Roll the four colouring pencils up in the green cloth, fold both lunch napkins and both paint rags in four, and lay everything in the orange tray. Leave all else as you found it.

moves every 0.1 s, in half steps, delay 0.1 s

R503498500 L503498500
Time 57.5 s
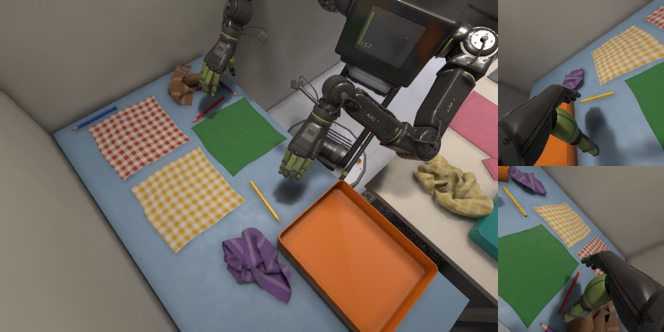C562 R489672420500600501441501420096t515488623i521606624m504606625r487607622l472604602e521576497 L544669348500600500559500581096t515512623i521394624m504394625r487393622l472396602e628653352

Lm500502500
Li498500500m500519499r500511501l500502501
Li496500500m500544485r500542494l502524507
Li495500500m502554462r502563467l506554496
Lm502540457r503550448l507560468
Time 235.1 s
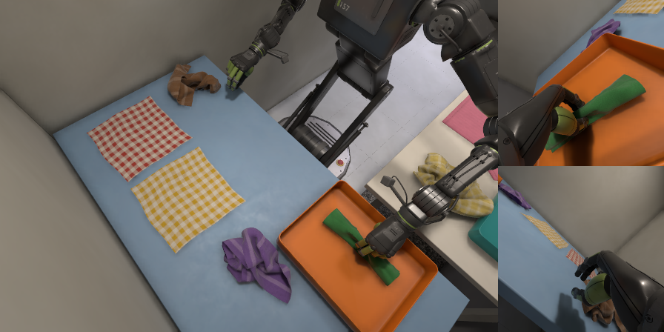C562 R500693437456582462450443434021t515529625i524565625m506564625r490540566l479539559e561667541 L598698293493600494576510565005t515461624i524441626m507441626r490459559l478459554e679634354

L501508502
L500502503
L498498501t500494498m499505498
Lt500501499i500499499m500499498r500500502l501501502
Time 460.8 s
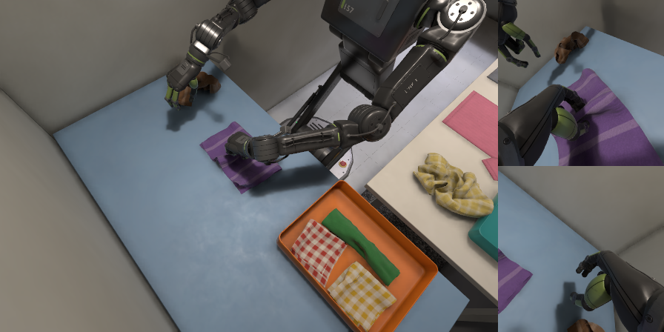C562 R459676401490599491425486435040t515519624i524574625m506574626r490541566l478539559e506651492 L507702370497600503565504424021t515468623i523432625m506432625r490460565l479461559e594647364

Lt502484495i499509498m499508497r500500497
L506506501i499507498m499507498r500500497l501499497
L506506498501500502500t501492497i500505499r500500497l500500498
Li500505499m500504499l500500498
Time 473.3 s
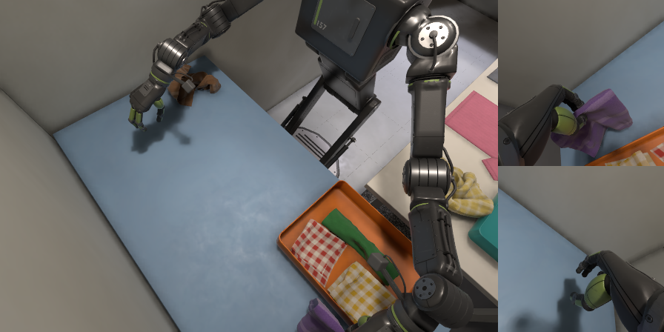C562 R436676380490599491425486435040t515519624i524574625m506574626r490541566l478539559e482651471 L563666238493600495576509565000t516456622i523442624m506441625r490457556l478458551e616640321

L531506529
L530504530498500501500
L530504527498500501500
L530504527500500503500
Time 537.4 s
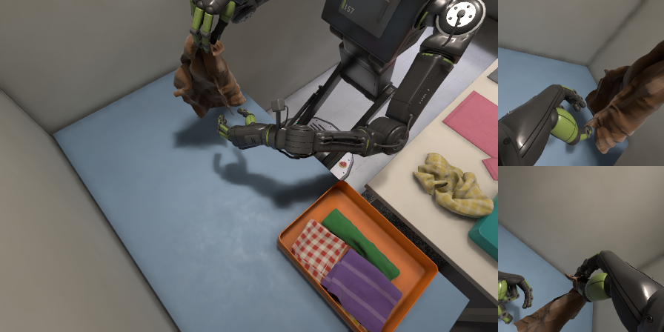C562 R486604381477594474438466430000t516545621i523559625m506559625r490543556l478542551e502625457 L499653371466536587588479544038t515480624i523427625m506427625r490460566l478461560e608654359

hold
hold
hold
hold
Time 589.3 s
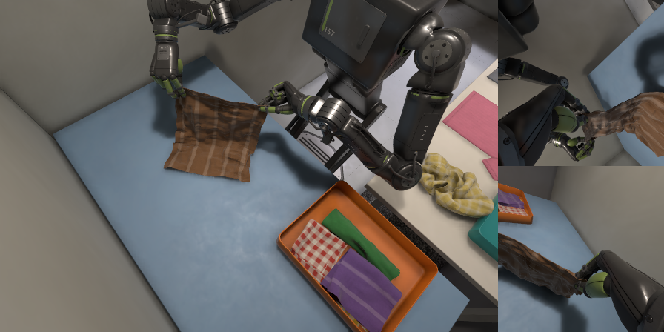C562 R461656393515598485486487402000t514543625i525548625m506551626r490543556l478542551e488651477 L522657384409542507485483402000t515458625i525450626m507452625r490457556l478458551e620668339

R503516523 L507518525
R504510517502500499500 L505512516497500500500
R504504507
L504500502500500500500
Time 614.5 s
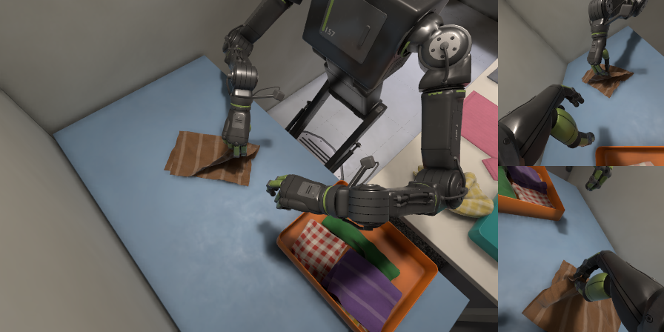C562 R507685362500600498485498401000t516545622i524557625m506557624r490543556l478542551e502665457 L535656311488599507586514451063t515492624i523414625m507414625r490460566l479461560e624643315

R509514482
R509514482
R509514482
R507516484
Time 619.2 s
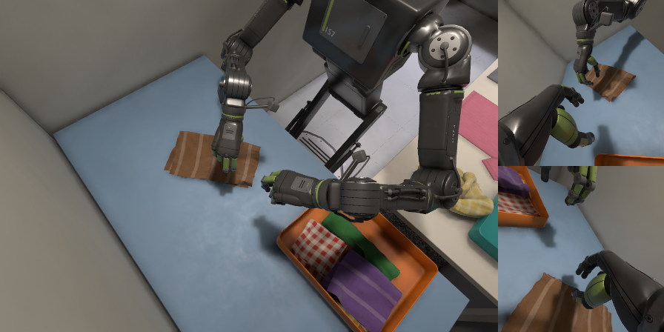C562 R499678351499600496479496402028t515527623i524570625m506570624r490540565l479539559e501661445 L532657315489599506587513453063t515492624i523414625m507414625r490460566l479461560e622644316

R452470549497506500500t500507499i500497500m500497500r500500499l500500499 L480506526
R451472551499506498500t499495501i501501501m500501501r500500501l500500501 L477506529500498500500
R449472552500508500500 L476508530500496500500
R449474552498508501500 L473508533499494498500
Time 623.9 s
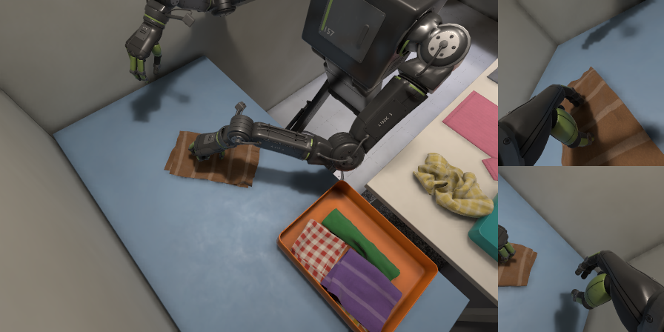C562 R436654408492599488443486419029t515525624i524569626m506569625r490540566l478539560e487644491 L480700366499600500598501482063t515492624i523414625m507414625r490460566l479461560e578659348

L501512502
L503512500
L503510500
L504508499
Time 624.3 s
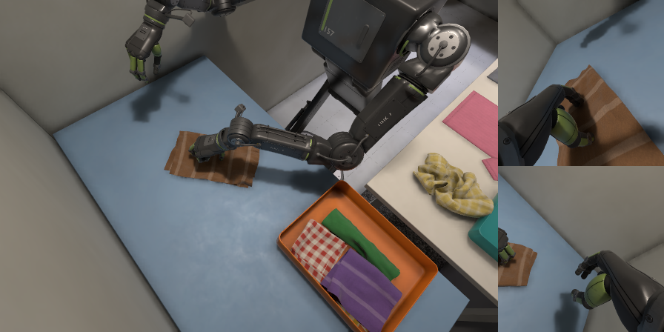C562 R436654408492599488443486419029t515525624i524569626m506569625r490540566l478539560e487644491 L479702367499600500598501482063t515493624i523414625m507414625r490460566l479461560e578660349

L504508499m500499500
hold
Li501499500m500498500
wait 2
Lt501498500i500501500m499500501
Lt501495500i500503500m500502500
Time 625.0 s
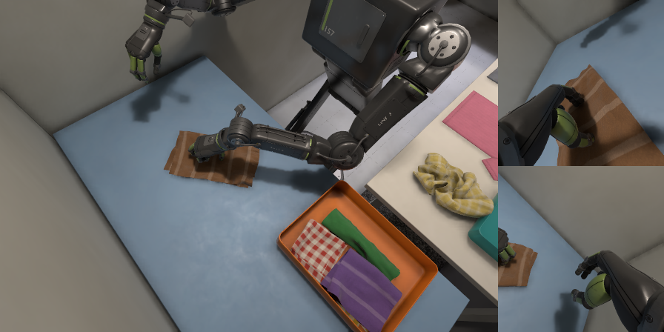C562 R437654408492599488443486419029t515525624i524569626m506569625r490540566l478539560e487644491 L479702367499600500598501482064t515493624i524414625m506414625r490460566l479461560e578659349

Lt501488500i499506500m500505500r500500498l501499498
Lt501482499i499509500m500508499r500500497
Lt501485499r500500497l501500497
Li500506500m500506500r500500497l501500497
Li500505500r500500497
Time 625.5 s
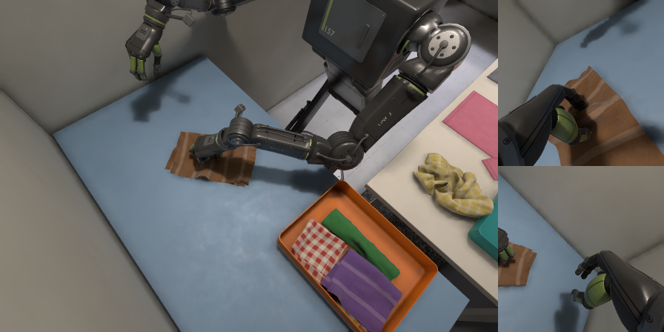C562 R437654408492599488443486419029t515525624i524569626m506569625r490540566l478539560e487644491 L479702367499600500598501482042t515479624i523421625m506422624r490460563l479461557e578659349

Lt500499501m500503501r500500497l500500498
Lt500501501i500504500l500499498
Lr500499499
Lt500504500i501500500m500499500r500499501l500500501
Lt500508500i500496500m500495500r500499503
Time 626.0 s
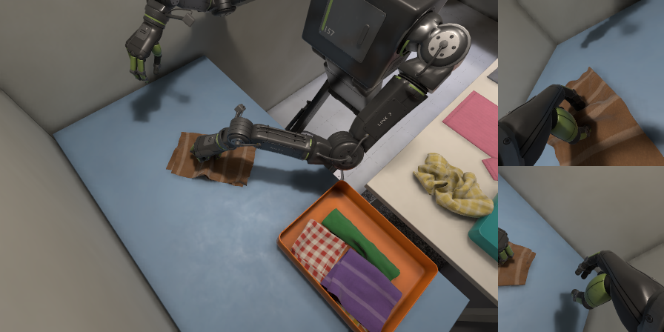C562 R437654408492599488443486419029t515525624i524569626m506569625r490540566l478539560e487644491 L479702367499600500598501482037t515477624i523425625m506425625r490460560l479460554e578659349

Lt500510500i500494500m500494500r500501504l500501505
Lt500509500i500494500m500494500
Lt500508501i500495501m500495501r500500502l500500504
Lt500506501i500496500r500500502
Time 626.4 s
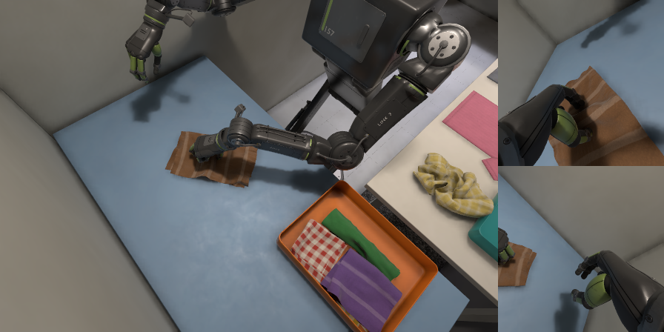C562 R437654408492599488443486419029t515525624i524569626m506569625r490540566l478539560e487644491 L479702367499600500598501482050t515485624i523421625m506420625r490460564l479461559e578659349

Lt500505501
Lt500499500i500499500m500499500
Lt501491500i500504500m500503500r500499500l500500499
Lt501484498i500508500m500507499r500500498l500500497
Lt502476496i499512499m500511498r500500497l501500497
Lt502479496i499511499m500510498
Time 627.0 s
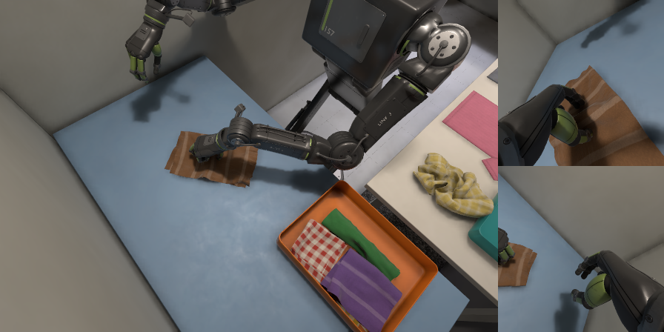C562 R437654408492599488443486419029t515525624i524569626m506569625r490540566l478539560e487644491 L479702367499600500598501482046t515482624i523421625m506421625r491460565l478461559e578659349

Lt501491498r500500497l501499498
Lt500500501m500503500l500500498
Lt499506502i501501500m500499501r499500500l500500499
Lt499511503i501498501m500496502r500500502l500500502
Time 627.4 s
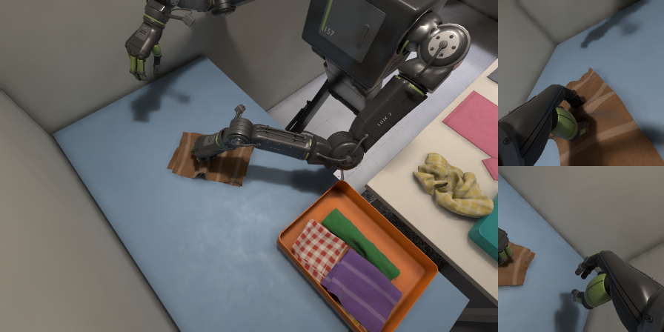C562 R436654408492599488443486419029t515525624i524569626m506569625r490540566l478539560e487644491 L479703367498600500598502482020t516465621i523429625m506431623r491460561l479460556e578660349

Lt499513502i501496501m500495502r500499504l500501503
L507508499500500500500i501498501m500498501
Lt499509501m500499501r500500502l500500502
Lt500507501r500500501
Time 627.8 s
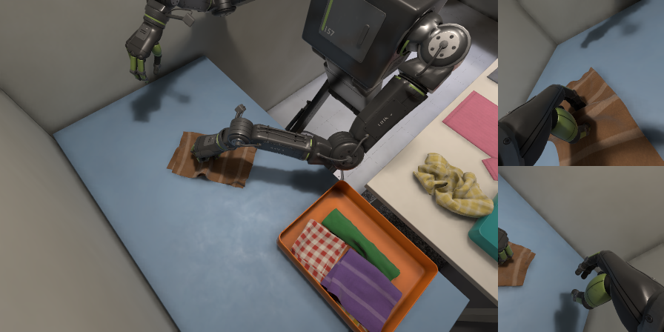C562 R437654408492599488443486419029t515525624i524569626m506569625r490540566l478539560e487644491 L479702367498600501598502482032t515475623i524428625m506428625r490459565l479461558e579660349

L506508498t500507501l500500501
Lt500507501
Li500499500
Lt500506501
Lt500503501i500501500
Lt501492499i499505499m500504499r500500499l500500499
Lt502483496i499509498m499508497r500500497l501500497
L506510498500500503500t503475493i499512497m499512496
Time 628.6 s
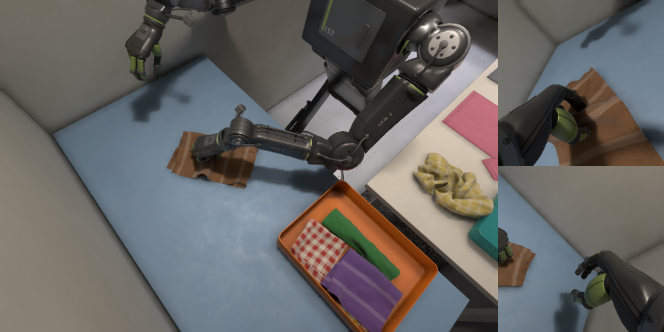C562 R437654408492599488443486419029t515525624i524569626m506569625r490540566l478539560e487644491 L479702367498600500598502482035t515479624i524429625m507429625r490460565l478461559e578660349

Lt502479494i499510498m500510497r500500497l501499497
L507504499501500502500t501487496i499508498m500507498r499500497l501500498
L507504499501498502500t500493498i499506499m500506499l500500498
Lt500495499m500505500r500500497l500500498
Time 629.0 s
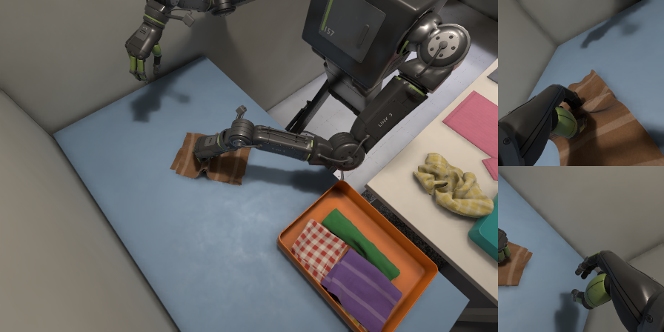C562 R436654408492599488443486419029t515525624i524569626m506569625r490540566l478539560e487644491 L479703367496600501598504482001t517457619i522440623m506440622r490460562l479460556e580660349

L506504498500500503500i500506500l500500498
Lm500505499r500499497l500499498
Lt500496499m500505499l500499498
L506506498500500500500t500496499
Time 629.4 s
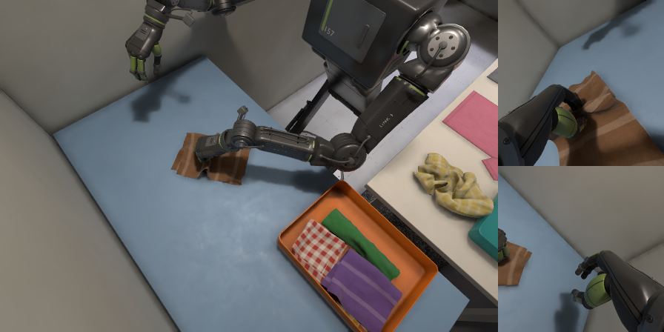C562 R437654408492599488443486419029t515525624i524569626m506569625r490540566l478539560e487644491 L479703367494600501598506483000t517457620i523442624m506442623r490460558l479460553e581661349

Lt500494499i499506499m499505499r500499499l500499499
L507508499500500503500t501488495i499508497m499508497
Lt501486495i499509497m499509497r500499499l500499499
Lt501486494i499510496r499499499
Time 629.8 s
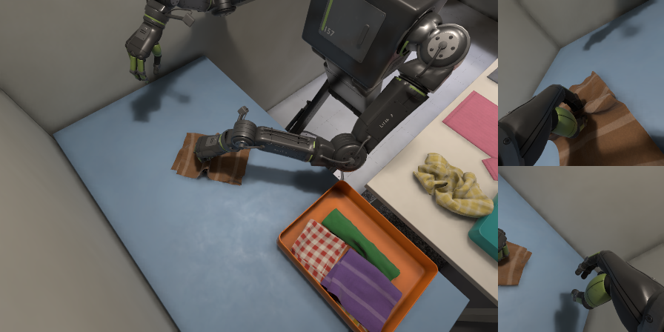C562 R436654408492599488443486419029t515525624i524569626m506569625r490540566l478539560e487644491 L479703367492600501598508483000t516458621i523443624m506443623r490458557l478459552e581662349

L506508498m500509496
Lt501485494m500510496
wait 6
L507506499
L507502499
L506496498
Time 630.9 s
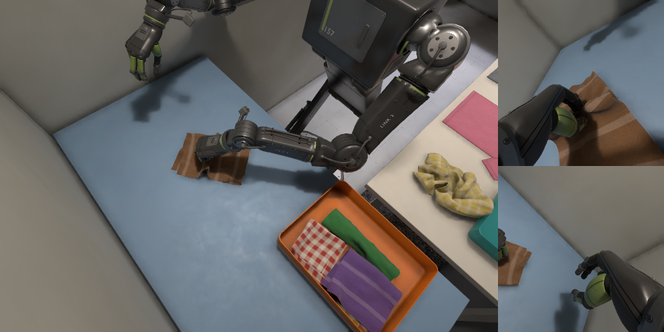C562 R436654408492599488443486419029t515525624i524569626m506569625r490540566l478539560e487644491 L479703367492600501598508482000t517457621i523443624m506443624r489458556l478458551e582662349

L504490499
L503484497i498511496
L502480499m499511495
L503476500t501484493
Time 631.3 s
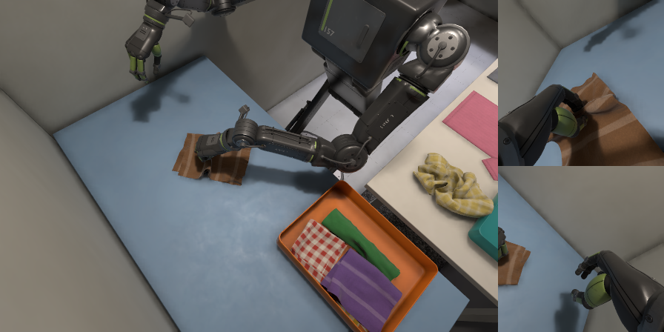C562 R436654408492599488443486419029t515525624i524569626m506569625r490540566l478539560e487644491 L480701366492600501598508483000t517458621i523443624m506443625r489458556l478458551e582661348

L503472500
L502470499500500497500i498511496
L502468499
L501468502500500497500
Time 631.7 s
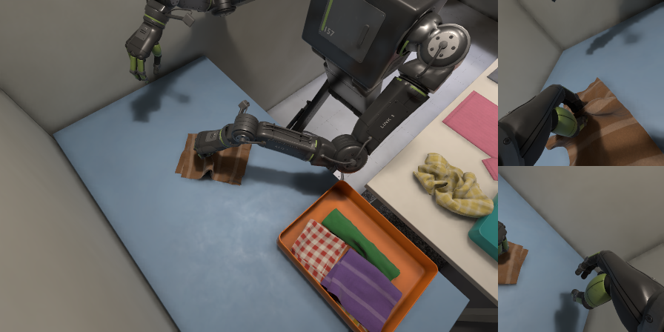C562 R436654408492599488443486419029t515525624i524569626m506569625r490540566l478539560e487644491 L480695366493600501598507483000t516458621i523443625m505444625r489458556l478458551e581660347

L503468500
L503472500
L503480500499500498500
hold
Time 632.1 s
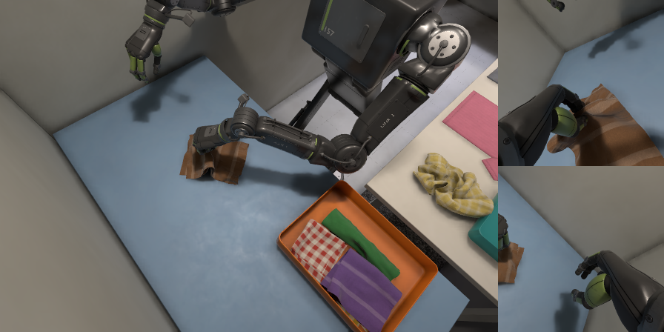C562 R436654408492599488443486419029t515525624i524569626m506569625r490540566l478539560e487644491 L480689367495600501598505483000t516458621i523443625m505444625r489458556l478458551e579658346

hold
L503498500
hold
hold
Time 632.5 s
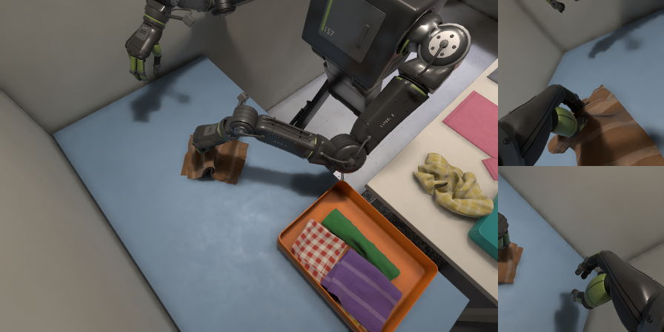C562 R436654408492599488443486419029t515525624i524569626m506569625r490540566l478539560e487644491 L480689367495600501598505483000t516458621i523443625m505444625r489458556l478458551e578658346

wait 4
L502488499
L503476497
L503464497500498503500
L503458497
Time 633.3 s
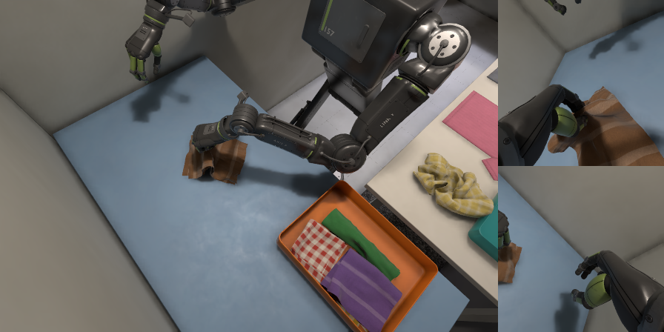C562 R436654408492599488443486419029t515525624i524569626m506569625r490540566l478539560e487644491 L480686367495600501598505483000t516458621i523443625m505444625r489458556l478458551e578657345

L502452499501498502500
L502452499501498502500
L503454497
L503452497500498503500
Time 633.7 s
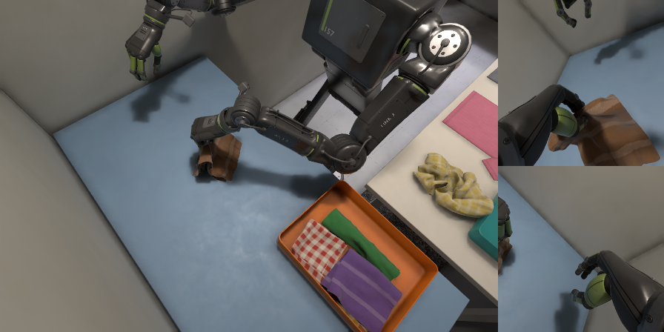C562 R436654408492599488443486419029t515525624i524569626m506569625r490540566l478539560e487644491 L480677366494600501599507484000t516458621i523443625m505444625r489458556l478458551e576655344

L503452497
L503454497501498502500
L505456491501496502500
L509458482500496500500
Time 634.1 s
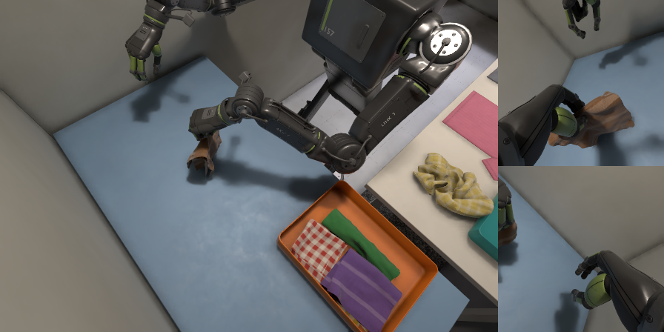C562 R436654408492599488443486419029t515525624i524569626m506569625r490540566l478539560e487644491 L480667366492600501599508486000t516458621i523443625m505444625r489458556l478458551e574651342

L510460468498490501500
L514466460500484503500
L516472453501484502500
L516478450500484500500e513482469
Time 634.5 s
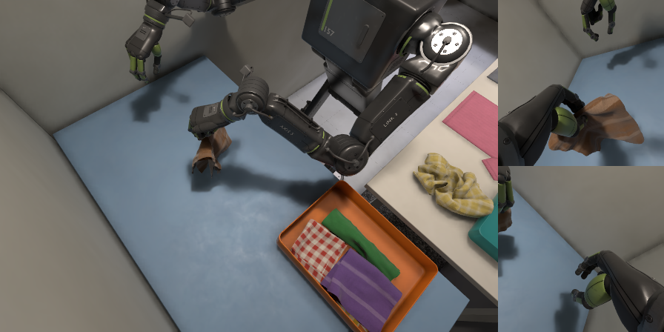C562 R436654408492599488443486419029t515525624i524569626m506569625r490540566l478539560e487644491 L481659359491600500599509493000t516458621i523443625m505444625r489458556l478458551e574649339

L516478450498486501500e517476460
L518480449500486500500e517480468
L518480449500484500500
L516480450500484500500
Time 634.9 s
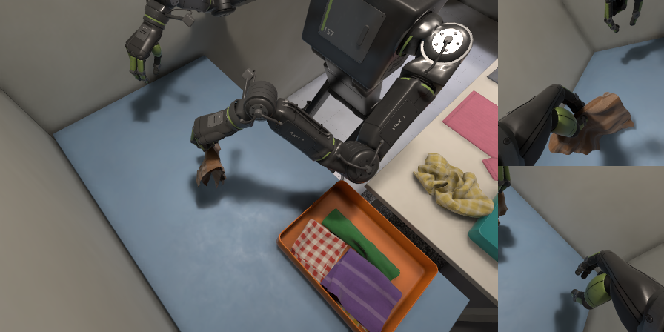C562 R436654408492599488443486419029t515525624i524569626m506569625r490540566l478539560e487644491 L484654348490600499599510505000t516458621i523443625m505444625r489458556l478458551e578645332

L512482461500488503500
L510486471500492503500
L507492486500496500500
hold
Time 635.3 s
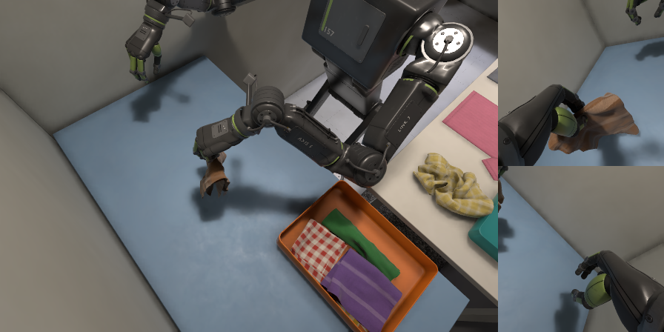C562 R436654408492599488443486419029t515525624i524569626m506569625r490540566l478539560e487644491 L487651340489599499598511514000t516458621i523443625m505444625r489458556l478458551e581643329

hold
hold
hold
hold
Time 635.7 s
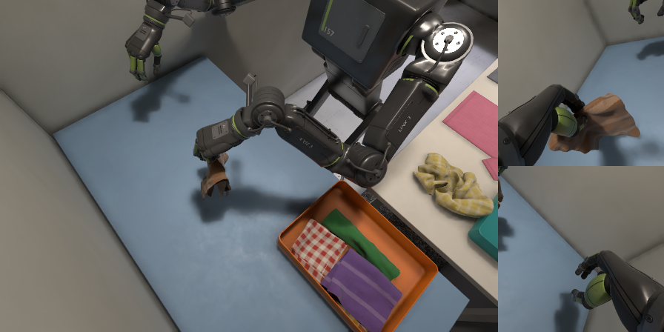C562 R436654408492599488443486419029t515525624i524569626m506569625r490540566l478539560e487644491 L487651339490599499598510515000t516458621i523443625m505444625r489458556l478458551e580643329

hold
hold
hold
hold
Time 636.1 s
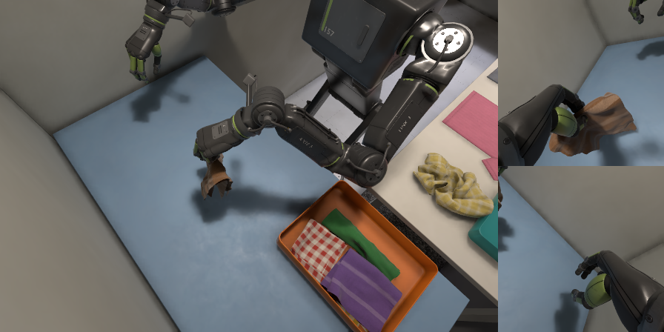C562 R436654408492599488443486419029t515525624i524569626m506569625r490540566l478539560e487644491 L487651339490599499598510515000t516458621i523443625m505444625r489458556l478458551e580643329

hold
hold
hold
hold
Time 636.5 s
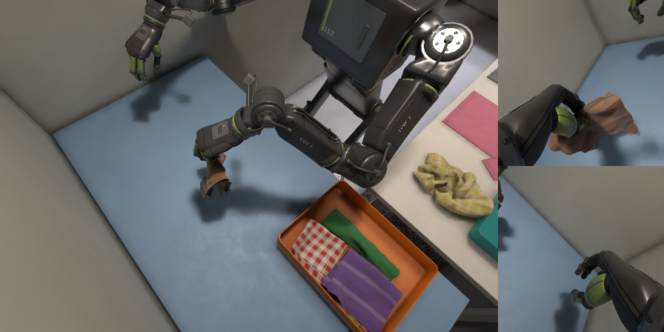C562 R436654408492599488443486419029t515525624i524569626m506569625r490540566l478539560e487644491 L487651339490599499598510515000t516458621i523443625m505444625r489458556l478458551e580643329

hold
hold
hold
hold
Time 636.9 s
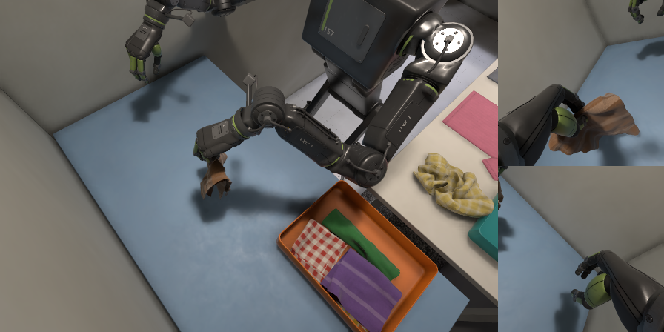C562 R436654408492599488443486419029t515525624i524569626m506569625r490540566l478539560e487644491 L487651339490599499598510515000t516458621i523443625m505444625r489458556l478458551e580643329

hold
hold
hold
L508498488500498500500
L514498473500494500500
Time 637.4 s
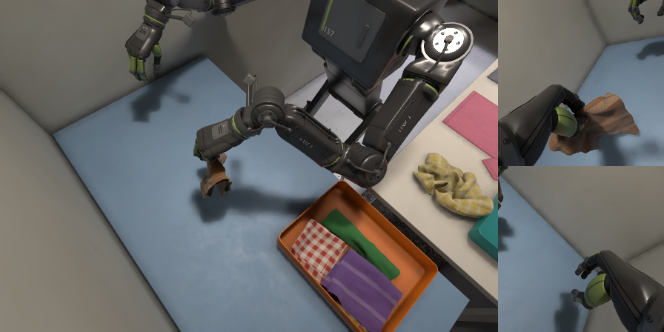C562 R436654408492599488443486419029t515525624i524569626m506569625r490540566l478539560e487644491 L487651339490599499598510515000t516458621i523443625m505444625r489458556l478458551e580643329

L520498458500492500500
L524496447500490500500
L526498443500490500500
L525498446500490500500
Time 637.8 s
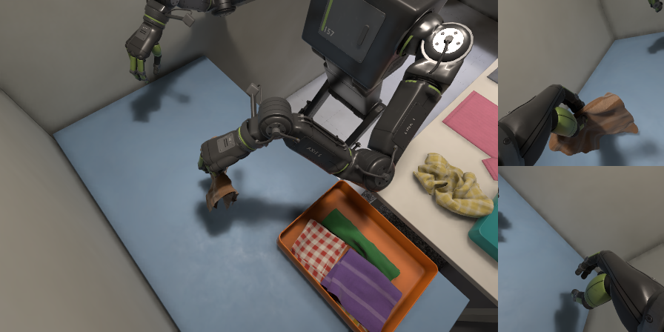C562 R436654408492599488443486419029t515525624i524569626m506569625r490540566l478539560e487644491 L491651329490600498597510521000t516458621i523443625m505444625r489458556l478458551e584643326

L525498446498488501500
L524498444498488501500t502483493
L524498444500490500500
L527498444500490500500i499511496
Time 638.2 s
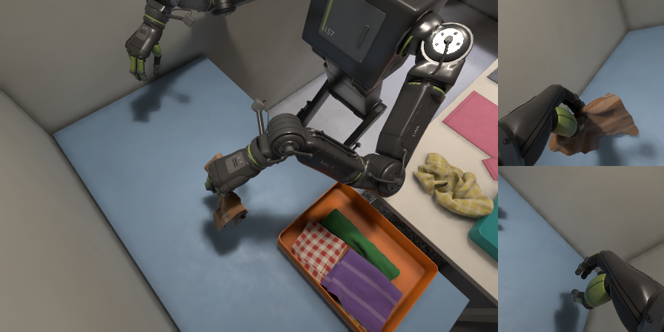C562 R436654408492599488443486419029t515525624i524569626m506569625r490540566l478539560e487644491 L496651316490599497595511529000t516458622i523443625m505444625r489458556l478458551e590643323

L527498444500488500500i498512496m500511495
L526498443500488500500
L524498444500490500500
L527498444500488500500t502482492
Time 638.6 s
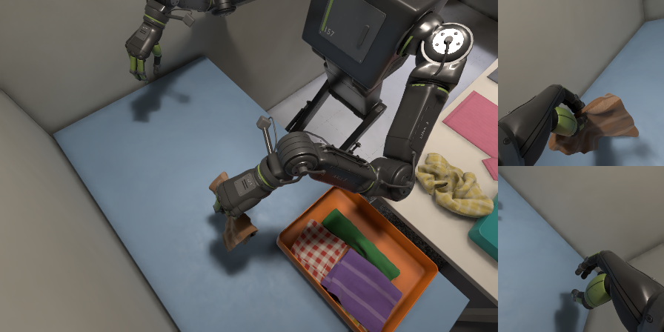C562 R436654408492599488443486419029t515525624i524569626m506569625r490540566l478539560e487644491 L501651304491599496592510537000t516458622i523444625m505444625r489458556l478458551e594642320

L529498447500488500500i499512495m500511494
L532502448500488500500
L533504449500488500500
L538504451500490500500
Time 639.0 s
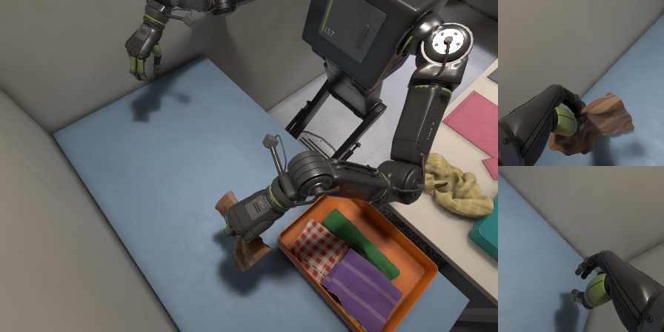C562 R436654408492599488443486419029t515525624i524569626m506569625r490540566l478539560e487644491 L507652292491600496588510546000t516458622i524444625m505444625r489458556l478458551e599641317

L540504454500490500500
L541506456499490498500
L541508456500490497500
L543508457502490499500
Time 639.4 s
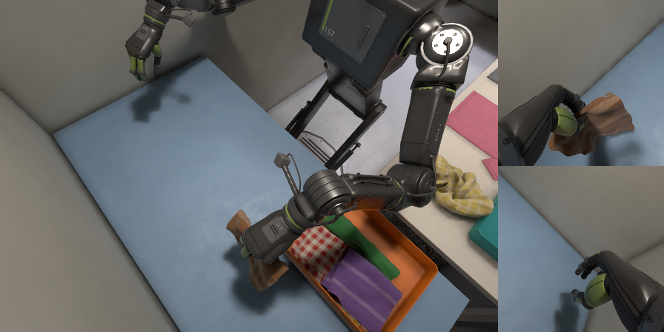C562 R437654408492599488443486419029t515525624i524569626m506569625r490540566l478539560e487644491 L515653281492600495585509552000t516458622i524444625m505444625r489458556l478458551e605640316

L543506457500488500500
L543506457500488500500
L543508457502488499500
L541510459500486497500
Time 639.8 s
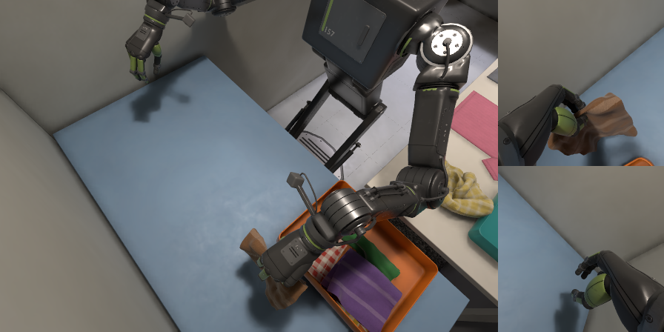C562 R437654408492599488443486419029t515525624i524569626m506569625r490540566l478539560e487644491 L524655272493600495580508560000t516458622i524444625m505444625r489458556l478458551e611640314

L536510465500490497500
L532514476500494500500
L528520490m501511495
L525524503
